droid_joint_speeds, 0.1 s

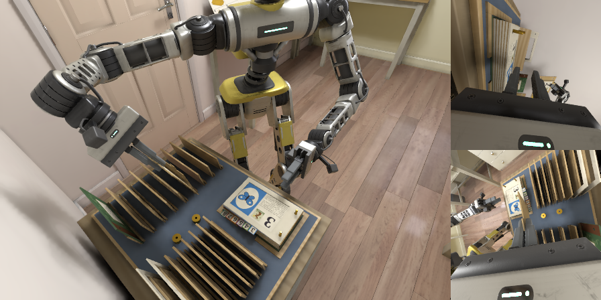R joints 76 81 -60 83 -62 89 -20, 442 -413 280, 22 54 -81, 48 -78 -39, 2. L joints 24 21 -61 94 8 -1 -67, 450 -99 90, 54 -84 -5, 3 -4 100, 25. Torso joints 388. Base. Camera 804 -340 642, -69 14 -71, 28 96 -7

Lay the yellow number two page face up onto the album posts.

[-0.21, -0.19, -0.12, 0.07, 0.51, -0.32, 0.31, 1.00, -0.07, 0.00, 0.06, 0.00, -0.07, 0.51, -0.03, 0.67, -0.004, 0.000, 0.000, 0.00]
